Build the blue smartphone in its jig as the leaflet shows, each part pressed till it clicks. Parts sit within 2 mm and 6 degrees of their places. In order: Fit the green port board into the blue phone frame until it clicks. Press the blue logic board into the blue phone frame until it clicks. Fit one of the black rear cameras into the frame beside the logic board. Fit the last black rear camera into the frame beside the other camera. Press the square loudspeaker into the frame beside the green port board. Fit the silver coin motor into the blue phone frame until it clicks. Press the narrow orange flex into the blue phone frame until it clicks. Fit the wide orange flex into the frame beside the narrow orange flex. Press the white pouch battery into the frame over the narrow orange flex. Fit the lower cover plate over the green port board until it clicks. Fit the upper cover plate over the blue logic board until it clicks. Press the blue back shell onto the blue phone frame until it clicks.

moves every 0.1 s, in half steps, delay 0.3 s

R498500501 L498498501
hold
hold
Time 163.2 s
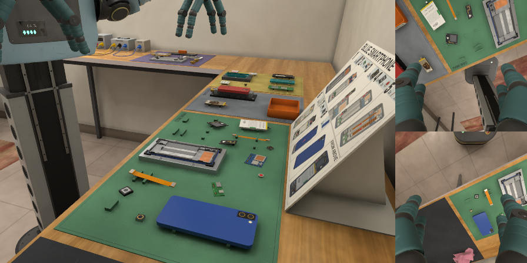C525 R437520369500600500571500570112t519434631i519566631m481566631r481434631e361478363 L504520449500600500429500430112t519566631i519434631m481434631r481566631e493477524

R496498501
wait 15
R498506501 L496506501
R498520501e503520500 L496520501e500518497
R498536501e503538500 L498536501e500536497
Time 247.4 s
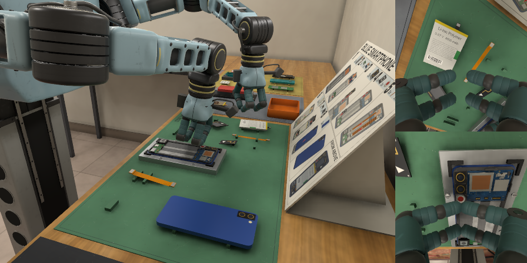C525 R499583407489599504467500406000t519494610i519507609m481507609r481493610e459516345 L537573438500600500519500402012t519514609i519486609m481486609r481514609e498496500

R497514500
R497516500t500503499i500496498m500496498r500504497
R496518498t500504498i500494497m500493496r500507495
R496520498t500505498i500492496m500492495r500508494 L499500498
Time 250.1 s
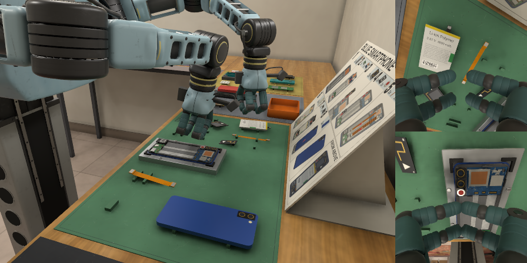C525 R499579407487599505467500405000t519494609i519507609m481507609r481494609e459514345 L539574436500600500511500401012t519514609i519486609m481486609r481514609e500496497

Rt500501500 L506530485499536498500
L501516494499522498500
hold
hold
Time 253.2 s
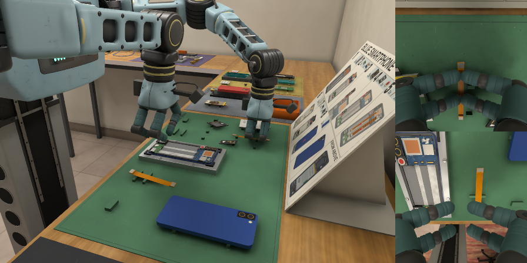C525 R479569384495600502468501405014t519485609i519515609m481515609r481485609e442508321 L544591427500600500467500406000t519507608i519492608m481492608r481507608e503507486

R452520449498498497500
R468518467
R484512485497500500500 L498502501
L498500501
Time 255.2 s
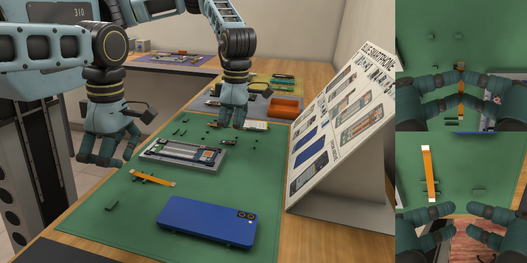C525 R462573365500600500469500405012t519486609i519514609m481514609r481486609e415511306 L525578417501600500467500406000t519507608i519492608m481492608r481507608e501497486

L413520458
L437526470
L462528483
L484524495
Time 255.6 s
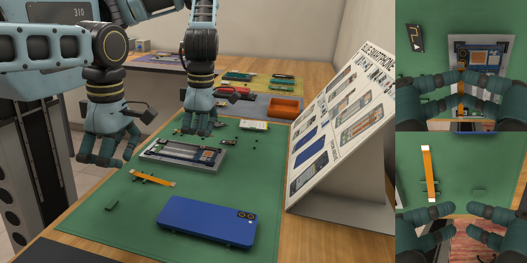C525 R463573365500600500469500405012t519486609i519514609m481514609r481486609e415511306 L501578405501600501467501405000t519507608i519492608m481492608r481507608e500494477

L496520501
L498514501
L498508501
hold
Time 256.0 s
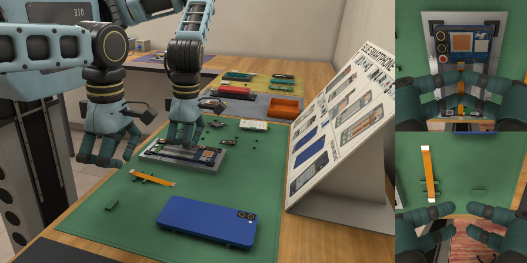C525 R463573365500600500469500405012t519486609i519514609m481514609r481486609e415511306 L495583402500600501467501405000t519507608i519492608m481492608r481507608e499495471

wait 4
R498500504 L501500504
hold
hold
R500498503
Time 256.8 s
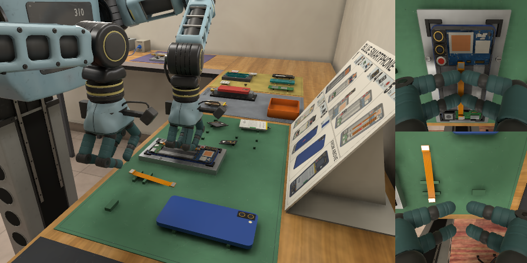C525 R463573365500600500469500405012t519486609i519514609m481514609r481486609e415511306 L495585402500600500467500406000t519507608i519492608m481492608r481507608e500496471

L498498504
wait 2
L500502503
L500506503503498500500
L498508501
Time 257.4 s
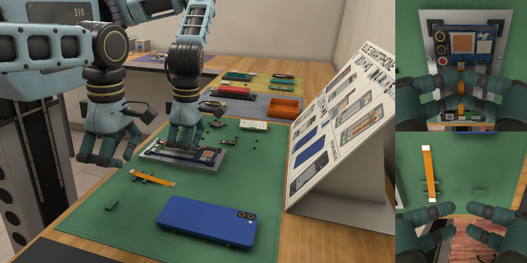C525 R463573365500600500469500405012t519486609i519514609m481514609r481486609e415511306 L495585402500600500467500406000t519507608i519492608m481492608r481507608e500496471

L498508501
L498506501
L498504501
hold
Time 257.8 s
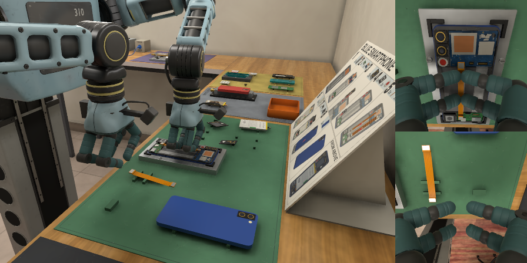C525 R463573365500600500469500405012t519486609i519514609m481514609r481486609e415511306 L495586402500600502468501405000t519507608i519492608m481492608r481507608e500497470

hold
L500500503
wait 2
Lt500499500i500502499m500502499r500498499
Lt500499500i500499500m500500501r500500501
L500496503t500502500i500498500m500498500r500502500
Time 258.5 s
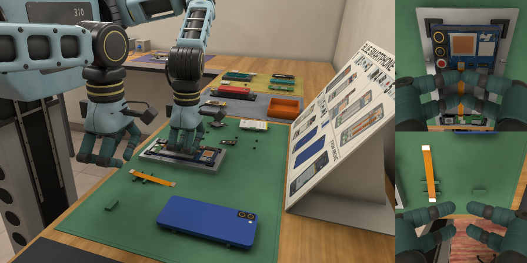C525 R463573365500600500469500405012t519486609i519514609m481514609r481486609e415511306 L495587402500600502468501405000t519507608i519492608m481492608r481507608e500498470

L500492503t500505500i500495500m500495500r500505500
L498488501t500505500r500505500
L497488502t500504500i500496500m500496500r500504500
Lt500503500r500503500
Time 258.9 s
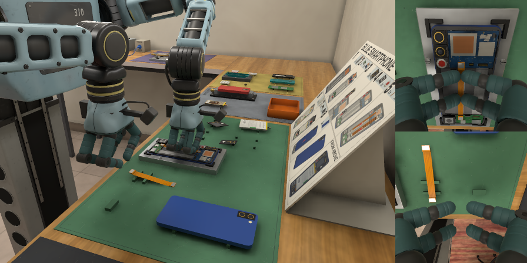C525 R463573365500600500469500405012t519486609i519514609m481514609r481486609e415511306 L495587402500600502468502405000t519507608i519492608m481492609r481508609e500498470

Li500498501
Lt500501501m500499501r500501501
hold
hold
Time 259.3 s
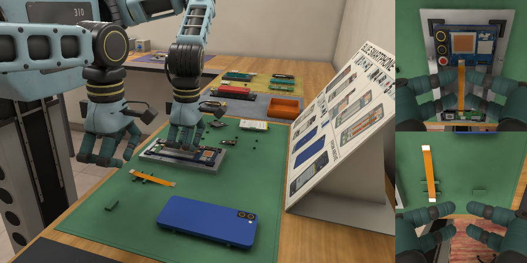C525 R463573365500600500469500405012t519486609i519514609m481514609r481486609e415511306 L495585402500600502468501405010t519513608i519487608m481487608r481513608e500497470

L490496500490500503500
L480496497481502504500
L475496496475502506500
L472498496476500508500e505502534
L480504497483500508500
L490508500
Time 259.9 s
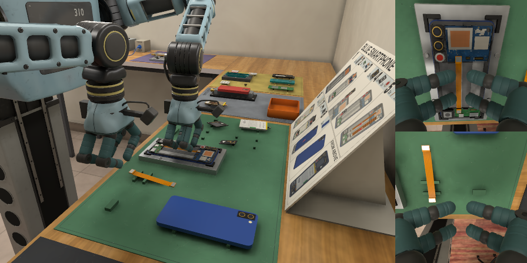C525 R463573365500600500469500405012t519486609i519514609m481514609r481486609e415511306 L493584402498600495467494406012t519514609i519486609m481486609r481514609e500497473

L497512502
L498514501
L500514503
L498516501
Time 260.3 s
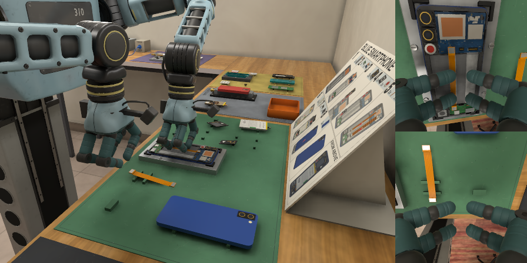C525 R463573365500600500469500405012t519486609i519514609m481514609r481486609e415510306 L490585401495599485468484407012t519514609i519486609m481486609r481514609e501497477

L498516501
L498518501i500498503m500497503
Li500497504
L499516498500500500500i500496505m500495505
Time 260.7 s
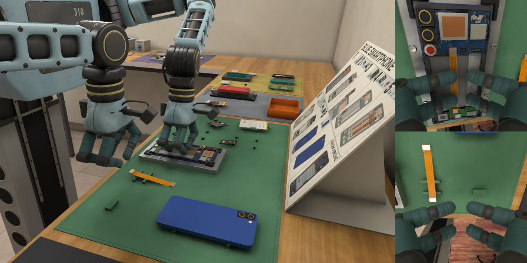C525 R462573366500600500469500405012t519486609i519514609m481514609r481486609e415510306 L490587401495599485468484407010t519514609i519488607m481488607r481514609e501498477

hold
L497514500i500495506m500494506r500501500
L497506500i500495507m500494507
L497498500i500494507m500493507
L497486500i500494508m500493508
L498476501m500493507
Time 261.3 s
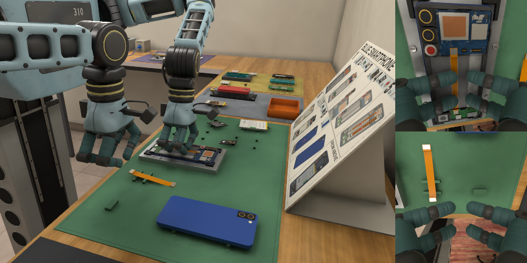C525 R462573366500600500469500405012t519486609i519514609m481514609r481486609e415511306 L490587401495599485468484407010t519514609i519488606m481489606r481514609e501498477

L500468503
L500466503i500500499m500500499
L498476501i500502496m500503496
L497488502i500503496m500504496
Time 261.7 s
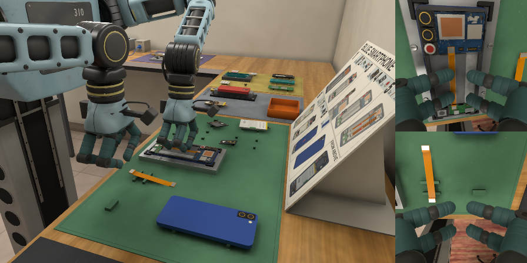C525 R463573365500600500469500405012t519486609i519514609m481514609r481486609e415511306 L490585401495599485468485407014t519514609i519484612m481484612r481514609e501497477

Lm500503497
hold
hold
L509492508t500511500i500489500m500489500r500511500
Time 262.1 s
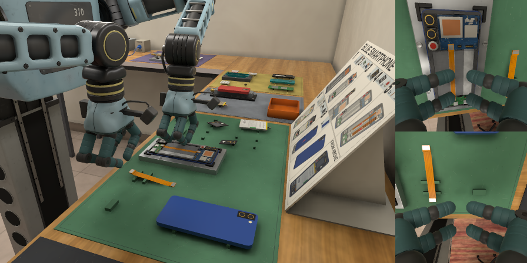C525 R463573365500600500469500405012t519486609i519514609m481514609r481486609e415510306 L490580401495599485468484407013t519514609i519485610m481485610r481514609e501495479

R500500503 L520484517502498499500t500521509i500479509m500479509r500521509
R510498510501500502500 L541478534504496499500t500519508i500481508
R522496519504500505500 L560476550506496498500
R541506532505500506500e554494519 L582478569506496498500
R556518541506500508500 L598480581508496497500
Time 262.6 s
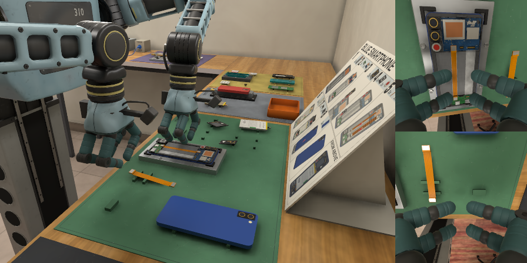C525 R463573365500600500469500405012t519486609i519514609m481514609r481486609e415510306 L491580401495599485468484407022t519519610i519481610m481481610r481519610e501495480

R561534544507500510500 L606486588509496498500m500499500e493500560
R554544542507500510500 L609490588509496498500
R537542532506500508500 L609496588508496497500
R520534520506500505500 L607500590508496497500
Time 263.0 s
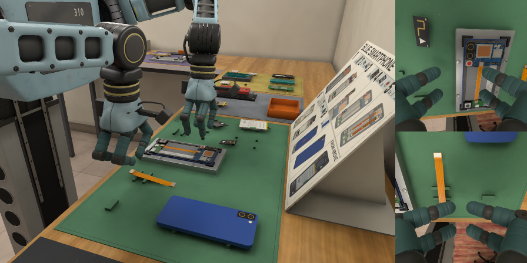C525 R467573369497600502469501405012t519486609i519514609m481514609r481486609e424510309 L503576411496599488470488405053t519535617i519466618m481465618r481535618e500495491

R507520510 L607506590508494497500
R500510503503500500500 L605510586508494497500
L593516578509496496500
L578520564509496496500e505514494
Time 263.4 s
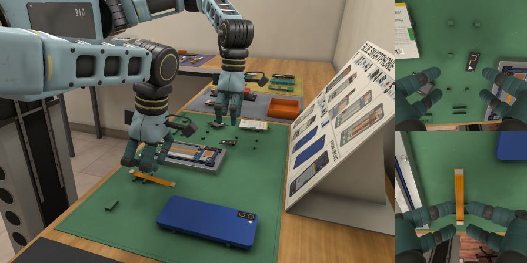C525 R476580376490599506469503405012t519486609i519514609m481514609r481486609e434513315 L523574427497600492472492404053t519535617i519465618m481465618r481535618e499496500

L556520545
L536518528505498496500
L516512515505498496500
hold
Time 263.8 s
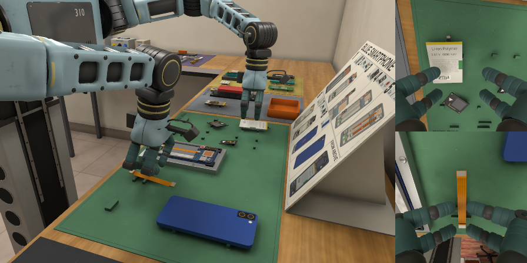C525 R477582377489599508469504405012t519486609i519514609m481514609r481486609e434514315 L542577443498600497475497403053t519535617i519465618m481465618r481535618e499500503

hold
hold
hold
hold
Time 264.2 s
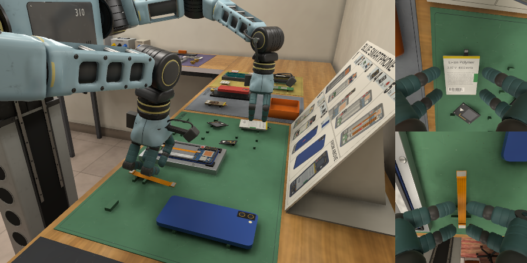C525 R477583377489599508469504405012t519486609i519514609m481514609r481486609e434514315 L547580447500600500477500403053t519535617i519465618m481465618r481535618e499501502

L499498498
L498498497
R499498498
hold
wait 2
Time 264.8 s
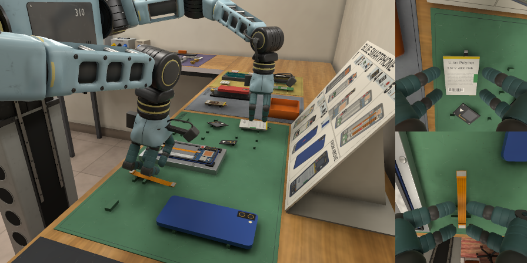C525 R477582377489599508469504405012t519486609i519514609m481514609r481486609e434514315 L547580447500600500477500403053t519535617i519465618m481465618r481535618e499501502

R496512501497500502500
R496524501494498505500
R494528502494498505500
R496524501
R497518502
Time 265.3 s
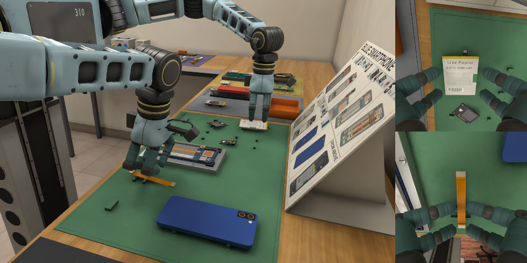C525 R477582376489599508469504405012t519486609i519514609m481514609r481486609e434514315 L547580446500600500477500403053t519535617i519465618m481465618r481535618e499501502

R496516501
R496512501
R496508501
R498504501
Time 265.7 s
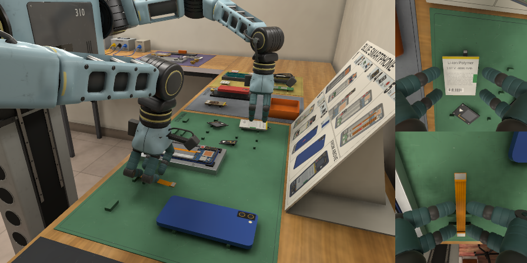C525 R476588377487599505470500405012t519486609i519514609m481514609r481486609e436516316 L547580447500600500477500403053t519535617i519465618m481465618r481535618e499501502

R498502501
hold
hold
hold
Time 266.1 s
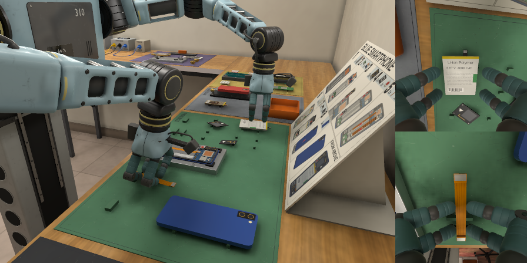C525 R476589377487599505470500405012t519486609i519514609m481514609r481486609e436517316 L547580446500600500477500403053t519535617i519465618m481465618r481535618e499501502

Rt500505500i500495500m500495500r500505500
hold
Rt500505500i500495500m500495500r500505500
Rt500500499i500500499m500495500r500505500
Rt500499500i500501500m500495500r500505500
Rt500501500i500499500m500499500r500501500
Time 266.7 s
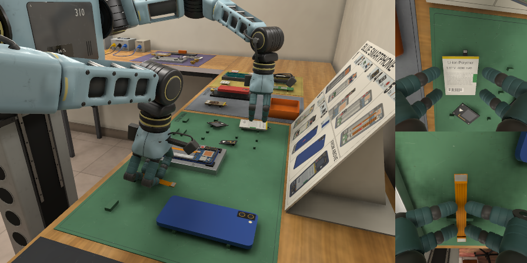C525 R476590377487599505469500405006t519489609i519511609m481511609r481489609e436517316 L547580446500600500477500403053t519535617i519465618m481465618r481535618e499501502

Rt500503499i500496498m500497497r500503497
Rt500504498i500495497m500496496r500504496
R497498500
R499492498
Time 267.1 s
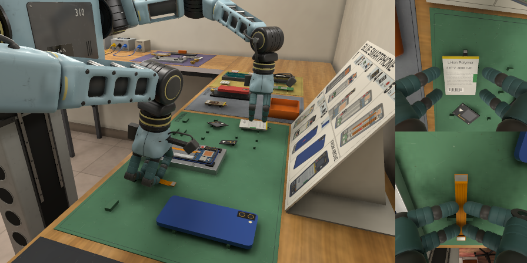C525 R476589377487599505469500405004t519490609i519510609m481509610r481491610e436517316 L547580447500600500477500403053t519535617i519465618m481465618r481535618e499501502

R499484498
R500478500
R502476499
R502476499
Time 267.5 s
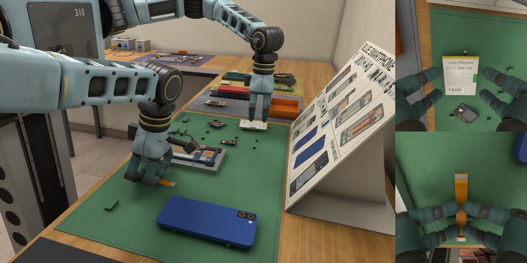C525 R476589377487599505469500405002t519491609i519509609m481509609r481491609e436517316 L547580447500600500477500403053t519535617i519465618m481465618r481535618e499501502

R500476497
R499478498
R499484498
hold
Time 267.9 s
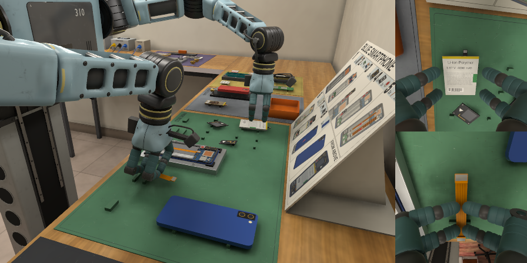C525 R477586376487599505469500405002t519491609i519509609m481509609r481491609e436515316 L547580446500600500477500403053t519535617i519465618m481465618r481535618e499501502

hold
hold
R503492510499500498500
R510484523498500494500
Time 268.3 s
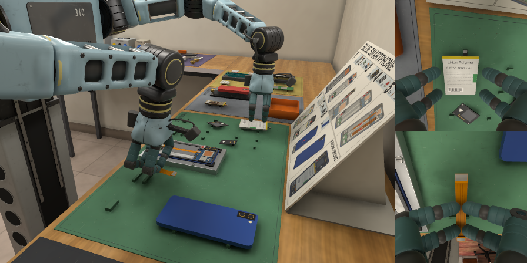C525 R477582376487599505469501405002t519491609i519509609m481509609r481491609e435514316 L547580446500600500477500403053t519535617i519465618m481465618r481535618e499501502

R521480544496500491500
R530482563496502488500
R537490580495502486500e561490554
R539498586496502485500e562494563
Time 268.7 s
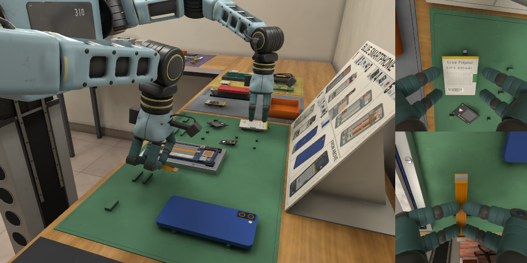C525 R478581378489599504469500405002t519491609i519509609m481509609r481491609e437514317 L547580446500600500477500403053t519535617i519465618m481465618r481535618e499501502

R535508576496500488500e554500559
R526518558497500490500e540508550
R512522533e523510528
R505522514e510510513
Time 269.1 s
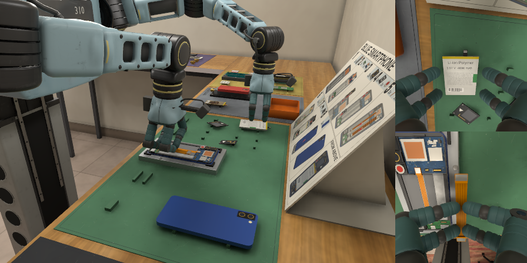C525 R485579392496600501469499405002t519491609i519509609m481509609r481491609e447512326 L547580447500600500477500403053t519535617i519465618m481465618r481535618e500500501

R498518501
R497514500
hold
R497502500
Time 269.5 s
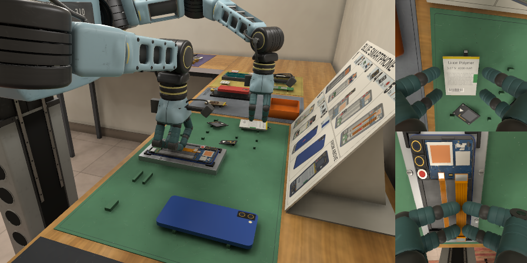C525 R488583398499600499469499405002t519491609i519509609m481509609r481491609e452513332 L547580447500600500477500403053t519535617i519465618m481465618r481535618e499501502

hold
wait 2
R499502498502500499500 L496510501
R498506497 L495522504
R498508497 L495528504
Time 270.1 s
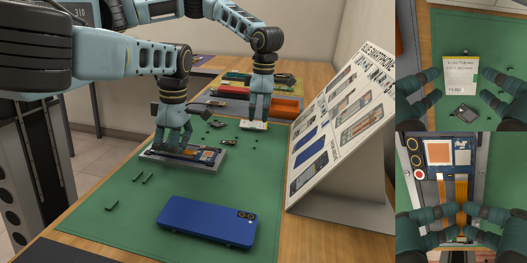C525 R488584398500600500469500405002t519491609i519509609m481509609r481491609e452514332 L547580447500600500477500403053t519535617i519465618m481465618r481535618e499501502

R497510500 L497524500
L499518498499500498500
R497504500 L497514500
R497502500 L496512501
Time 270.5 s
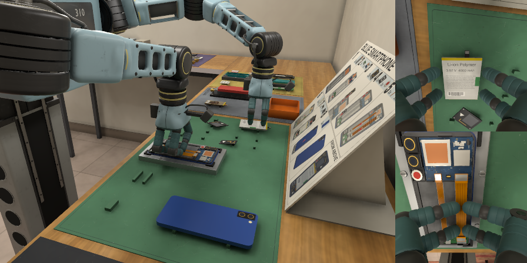C525 R488586398500600500469500405002t519491609i519509609m481509609r481491609e452515332 L547583447500600500477500403053t519535617i519465618m481465618r481535618e500502502

L497508500
hold
hold
L497500500
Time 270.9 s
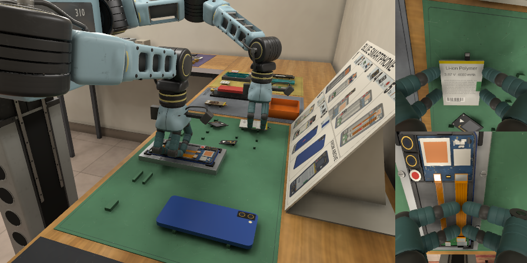C525 R488586398500600500469500405002t519491609i519509609m481509609r481491609e452515332 L547586447500600500477500403053t519535617i519465618m481465618r481535618e500503501

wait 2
Rt500502499i500497498m500497498 L498502501t500493495i500507495m500507495
Rt500499499i500500499m500500499r500500499 L498504501
Rt500496500i500504500m500504500r500496500 L497504500t500500501i500501500m500501500r500499500
Rt500495500i500505500m500505500r500495500 L497504500t500501502i500501502m500501502r500495499
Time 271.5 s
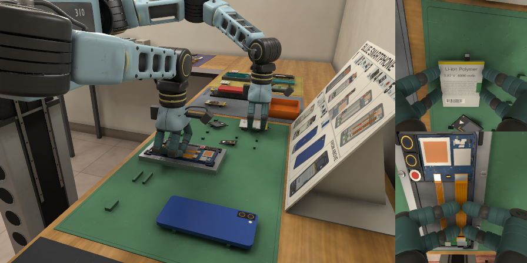C525 R488586398500600500469500405001t519491609i519509609m481509609r481491609e452515332 L547587447500600500477500403054t519535617i519465618m481465618r481535618e500504501

Rt500495501i500506501m500506501r500494501 Lt500499501i500503501m500502501r500493498
Rm500505501r500497500
Rt500499500i500504502m500505502 Lt500497499i500504499m500504499r500493498
R499500498 Lt500497499i500504499m500504499r500494498
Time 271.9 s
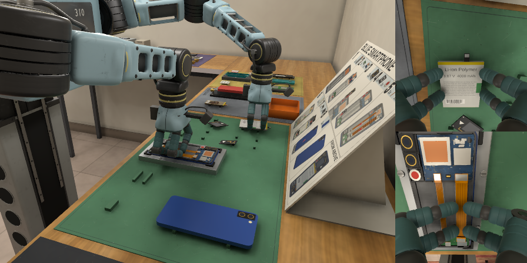C525 R488586398500600500469500405007t519488609i519511608m481511608r481489609e452515332 L547587447501600500477500403045t519531616i519469615m481469615r481535618e500504501

Lt500497498i500505498m500504499
R499500498i500503502
R499498498m500503502 Lr500497499
R499494498i500502502
R499490498i500502502m500502502
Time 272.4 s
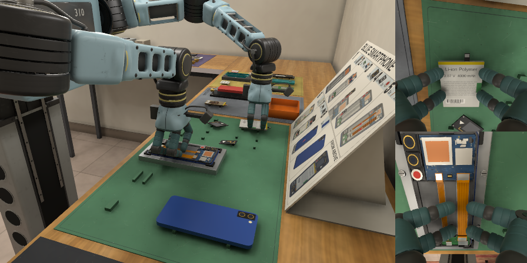C525 R488586398500600500469500405012t519486609i519514608m481515608r481486609e452515332 L547587447501600500477500403044t519530615i519470615m481470615r481530615e500504501

R497488500i500500501m500499501 L497504500
Ri500498499m500498499 L497500500
Ri500498499 L497494500
Rm500498499 L497488500
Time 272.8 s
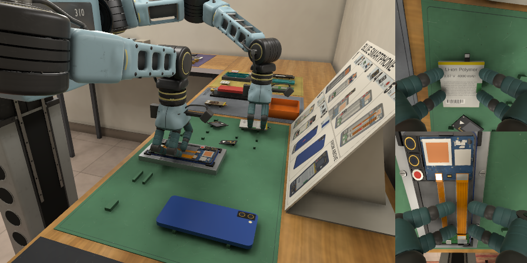C525 R488585398500600500469500405014t519486609i519516610m481517610r481486609e452515332 L547587447500600500477500403044t519530615i519470615m481470615r481530615e500504501

L497480500
L497472500
L497470500
L497472500
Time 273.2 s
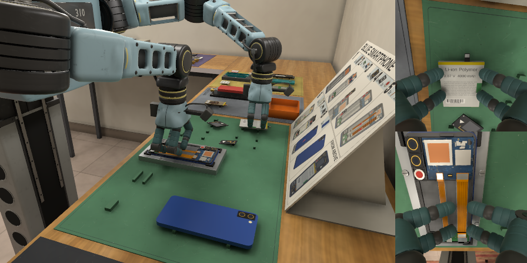C525 R488585398500600500469500405013t519486609i519515609m481515609r481486609e452514332 L547586447500600500477500403044t519530614i519470615m481470615r481530615e500504501

L499478498
L499486498
hold
hold
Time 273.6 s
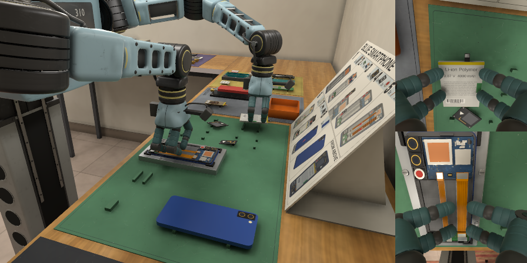C525 R488584398500600500469500405013t519486609i519515609m481514609r481486609e452514332 L547582447500600500477500403044t519530614i519470615m481470615r481530615e499502502

hold
R500498493491500502500
R500498487484500505500
R501498484478502507500
R501498484476502508500
